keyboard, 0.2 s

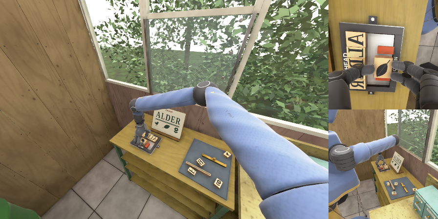R -179 752 595, 0 100 -2, -47 -2 -88, 38, tips 0 -32 159, 15 28 160, -15 28 160. Camera 1651, 0 58 81, 100 0 0

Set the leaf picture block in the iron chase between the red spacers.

> a1 f5 x15
